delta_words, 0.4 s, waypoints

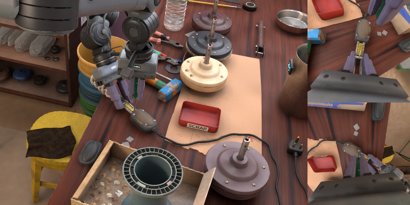R 14 672 788, 0 100 0, -99 0 10, 13. L -18 761 847, 44 76 -47, -73 0 -68, 25. Camera 782, 6 66 75, 100 -9 0

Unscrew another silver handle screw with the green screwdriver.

R down 4 ccw 34 close 12 L right 1 down 1 ccw 1 tipleft 1 close 25
